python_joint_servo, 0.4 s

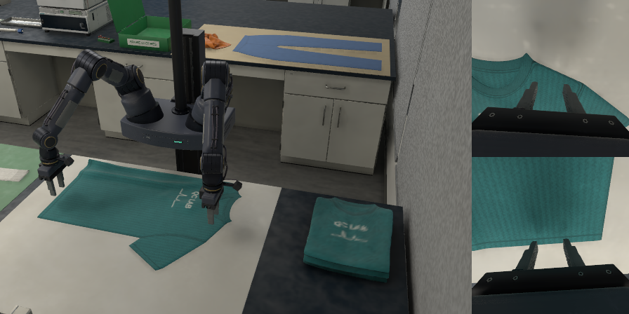R joints -15 62 -46 81 27 46 -119, 546 -298 57, -1 -1 -100, 100 0 -1, 47. L joints 3 54 -22 78 -2 45 77, 548 331 58, 0 0 -100, 100 0 0, 46. Torso joints 573. Base. Camera 1796 743 1128, -82 -22 -53, -26 97 0
right.servo_j([-0.255, 1.076, -0.805, 1.412, 0.474, 0.809, -2.077])
right.gripper.move(0.047)
left.servo_j([0.045, 0.934, -0.380, 1.370, -0.042, 0.777, 1.338])
left.gripper.move(0.046)
torso.move(0.573)
base.move(0.000, 0.000, 0.000)

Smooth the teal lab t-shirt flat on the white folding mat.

right.servo_j([-0.205, 1.150, -0.769, 1.369, 0.499, 0.761, -2.085])
left.servo_j([0.079, 1.018, -0.366, 1.328, -0.033, 0.726, 1.332])
